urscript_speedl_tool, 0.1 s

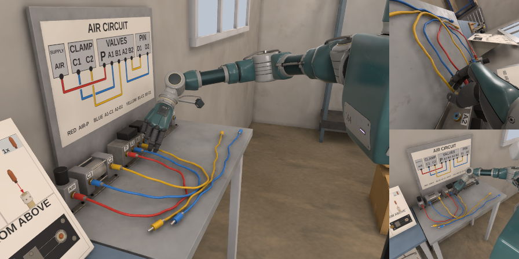R -131 413 891, -36 93 -3, -8 -6 -100, 13, tips 15 33 125, 24 60 126, 6 61 125, -10 40 66, -21 39 59. Base. Camera 454, 0 37 93, 100 0 0

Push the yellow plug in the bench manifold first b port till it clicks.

speedl(in_tool([0.000, 0.000, 0.000, 0.00, 0.00, 0.00]), a=5)
rq_move(248)
set_thumb([0.000, 0.016, 0.000])
set_index([0.001, -0.027, -0.004])
set_middle([0.000, -0.019, 0.000])
set_ring([0.000, 0.000, 0.000])
set_little([0.000, 0.000, 0.000])
set_base([0.000, 0.000, 0.00])
